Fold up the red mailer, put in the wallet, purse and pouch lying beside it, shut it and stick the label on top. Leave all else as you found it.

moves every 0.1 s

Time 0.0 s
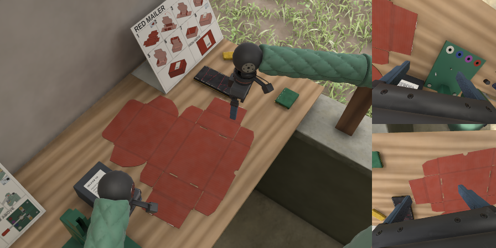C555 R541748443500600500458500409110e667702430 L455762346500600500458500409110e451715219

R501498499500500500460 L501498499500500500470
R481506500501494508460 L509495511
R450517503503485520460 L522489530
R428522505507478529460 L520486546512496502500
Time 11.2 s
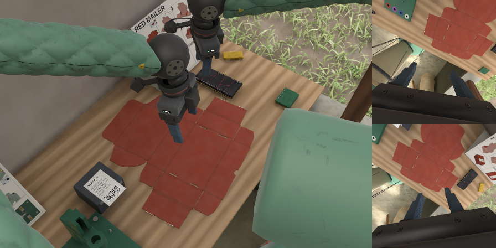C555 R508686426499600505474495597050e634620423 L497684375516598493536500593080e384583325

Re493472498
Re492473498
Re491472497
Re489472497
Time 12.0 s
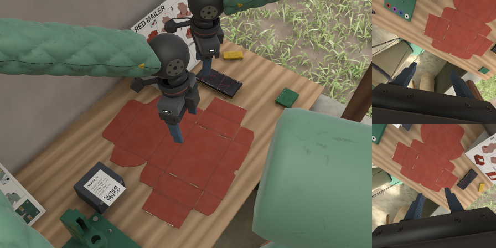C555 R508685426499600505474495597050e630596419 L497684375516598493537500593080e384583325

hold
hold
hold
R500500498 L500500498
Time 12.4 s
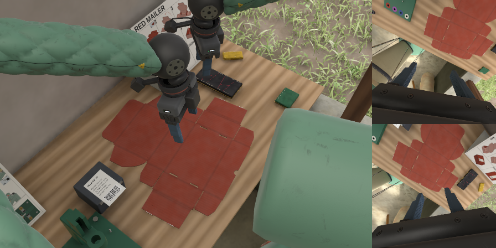C555 R508685426499600505474495597050e630596419 L497684375516598493536500593080e384583325

R499502498e494507503 L499503498e499510503
R499506498e494511503 L499507498e499514503
R499511498e494516503 L499511498e499519502
R500515498e495521503 L500515498e499523503
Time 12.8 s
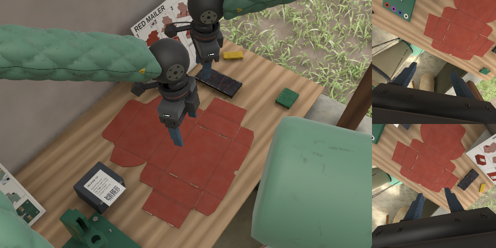C555 R508689426499600505474495597050e630599419 L497688375516598493536500593080e384586325

R500519498e495524503 L500519498e499526503
R500522499e494525503 L500522499e499527504
R499526498e493528504 L500526499e499529504
R499523498e494527503 L499524498e499529503
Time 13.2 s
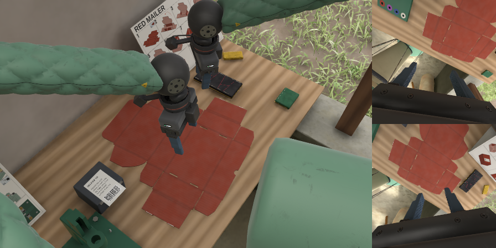C555 R508700426499600505474495597050e630608419 L497698375516598493536500593080e384595325

R499521498e494527503 L499522498e499529502
R499521498e495527503 L499522498e499529502
R500521498e495527503 L500521498e499529503
R500520499e495525503 L500520498e499528503
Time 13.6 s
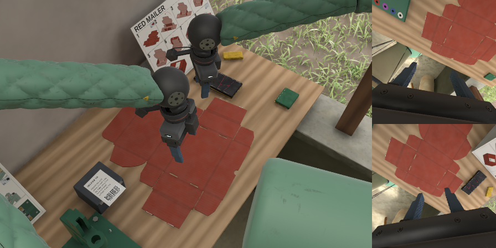C555 R508708426499600505474495597050e630618419 L497707375516598493537500593080e384604325

R500519499e495525503 L500520498e499527503
R499519498e494524503 L500519498e499526502
R499519498e494524503 L500519499e499526502
R499520498e494525503 L499520498e499527502
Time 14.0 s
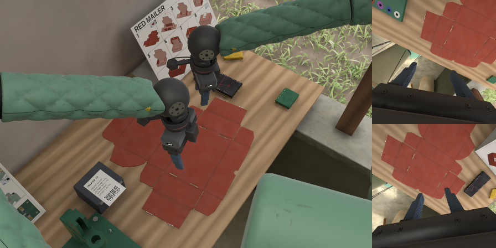C555 R508718426499600505474495597050e630626419 L497717375516598493536500593080e384613326

R500520499e495525503 L499520498e499527502
R500518499e495524502 L500519498e499526502
R500520498e495525503 L500521499e499527503
R499521498e494526503 L500521499e499528503
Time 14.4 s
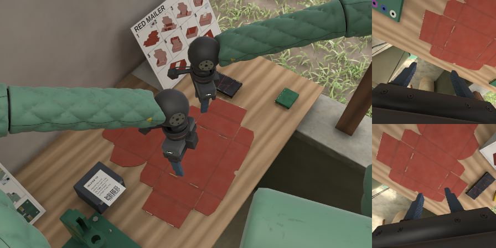C555 R508727426499600505474495597050e630635419 L497726375516598493536500593080e384622326

R499520499e495525503 L499519499e499527502
R499520499e495525503 L499520498e499527502
R500519498e495525503 L500520498e499526503
R500517498e495523502 L500518498e499525502
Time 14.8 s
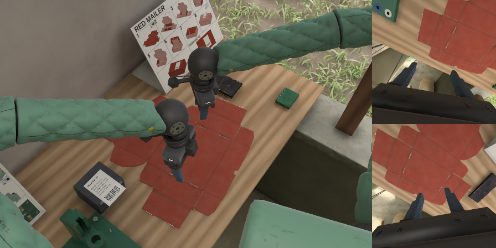C555 R508735426499600505474495597050e630644419 L497734375516598493537500593080e384631326

R500518498e495524502 L500518498e499526502
R499521498e495526503 L500521498e499528502
R499521498e495526503 L500522499e499528503
R499520499e495525503 L499521499e499527503
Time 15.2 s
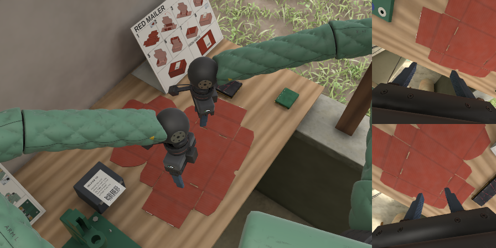C555 R508744426499600505474495597050e630653419 L497743375516598493536500593080e384640326

R500518499e495523502 L499518499e499525502
R500519499e495524502 L500519498e499525502
R500520498e495525502 L500520498e499527502
R499521498e495526503 L500521498e499528503
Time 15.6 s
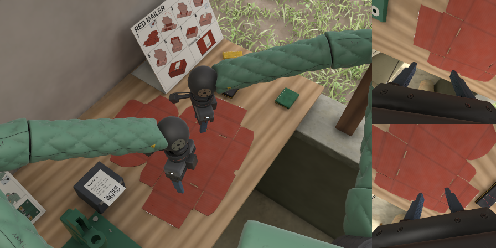C555 R508753426499600505474495597050e630661419 L497752375516598493536500593080e384648326

R499520499e495525503 L499520499e499527502
R499520499e495525503 L499520499e499526502
R500519499e496524502 L500519499e499526502
R500517498e496524502 L500518498e499526502
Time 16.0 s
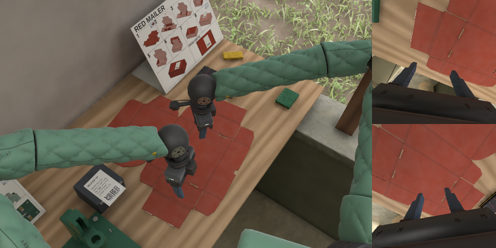C555 R508762426499600505474495597050e630670419 L497761375516598493536500593080e384657325

R500514498e496522501 L500515498e499524501
R499510499e496518501 L500510499e499519500
R500506499e495513502 L500507499
R500502498
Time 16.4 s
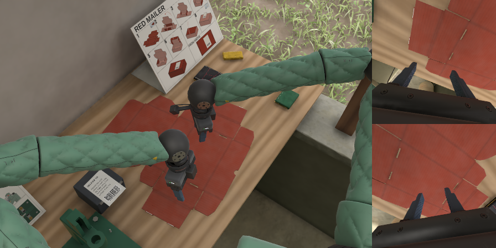C555 R508766426499600505474495597050e630677419 L497765375516598493536500593080e384664325

hold
hold
hold
R516508493500489500500
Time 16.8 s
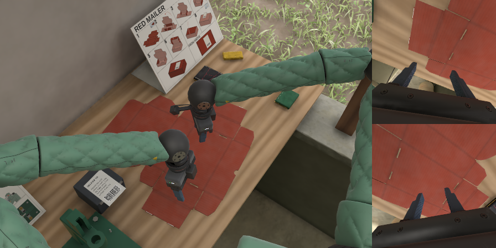C555 R508766426499600505474495597050e630677419 L497765375516598493536500593080e384663325

R532517488500477500500
R542522485500472500500
R542521484500472500500e537521491
R542521483500472500500e537519488
